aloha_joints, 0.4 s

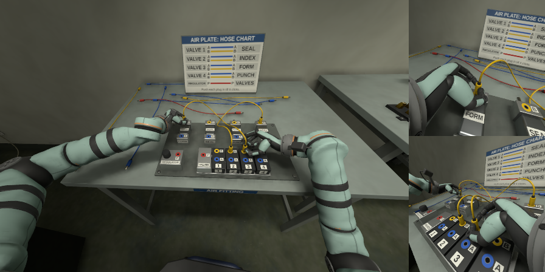R joints 37 19 -1 114 96 -94 62, 496 -61 60, -26 79 -56, 93 35 7, 4, tips 18 27 90, 15 49 92, 6 38 53. L joints 60 63 -48 115 39 -68 149, 629 169 59, 51 -63 -59, -79 -61 -3, 4, tips 17 -26 90, 15 -49 91, 6 -38 53. Torso joints 166. Base. Head 9 33. Camera 199 13 420, 68 12 -72, 14 -99 -3
[1.040, 1.102, -0.834, 2.000, 0.685, -1.181, 2.599, 0.05, 0.017, -0.026, 0.090, 0.015, -0.049, 0.091, 0.006, -0.038, 0.053, 0.642, 0.340, -0.011, 1.991, 1.670, -1.639, 1.082, 0.05, 0.018, 0.027, 0.090, 0.015, 0.049, 0.092, 0.006, 0.038, 0.053, 0.166, 0.000, 0.000, 0.000, 0.148, 0.581]

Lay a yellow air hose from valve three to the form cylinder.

[1.058, 1.114, -0.820, 2.015, 0.725, -1.205, 2.596, 0.09, 0.017, -0.025, 0.090, 0.015, -0.050, 0.091, 0.006, -0.037, 0.053, 0.670, 0.369, -0.022, 2.014, 1.673, -1.653, 1.130, 0.09, 0.018, 0.024, 0.090, 0.015, 0.052, 0.092, 0.006, 0.038, 0.053, 0.166, 0.000, 0.000, 0.000, 0.149, 0.581]
